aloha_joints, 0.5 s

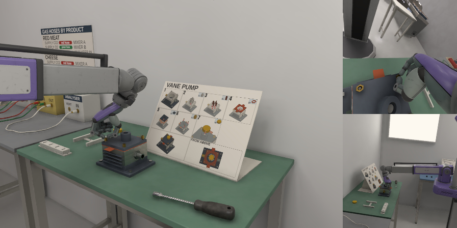R joints -8 83 217 26 -108 -133, 641 152 916, 2 -1 -100, -80 59 -2, 0, tips 18 37 103, 20 56 102, 6 35 84, -9 31 76, -18 32 68. Torso joints 700. Base. Camera 194 -651 1235, 67 70 -25, 73 -69 -1
[-0.143, 1.455, 0.217, 0.455, -1.892, -2.316, 0.00, 0.018, 0.037, 0.103, 0.020, 0.056, 0.102, 0.006, 0.035, 0.084, -0.009, 0.031, 0.076, -0.018, 0.032, 0.068, 0.700, 0.000, 0.000, 0.000]

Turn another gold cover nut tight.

[-0.065, 1.426, 0.100, 0.634, -1.236, -1.356, 0.00, 0.018, 0.042, 0.101, 0.020, 0.052, 0.101, 0.006, 0.035, 0.082, -0.009, 0.030, 0.072, -0.017, 0.032, 0.066, 0.699, 0.000, 0.000, 0.000]
